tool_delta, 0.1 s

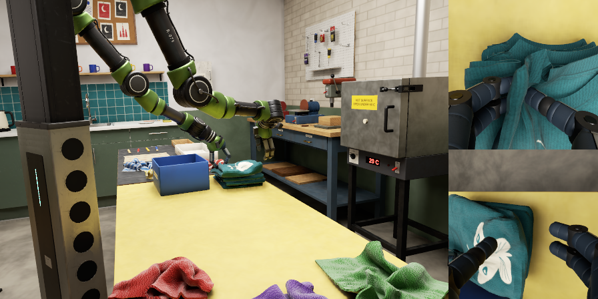R 157 263 1417, 2 92 40, 38 36 -85, 56, tips 0 -37 146, 12 36 147, -12 36 147. L -25 361 1598, 22 98 5, 95 -22 22, 3, tips 0 8 141, 12 -11 143, -12 -11 144. Base. Camera 1227, -1 17 99, 100 4 0

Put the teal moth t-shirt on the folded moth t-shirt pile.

R500500500500500500499t500500500i500500500m500501500 L501504501500500500497t500493498i500507498m500507498 B500500500
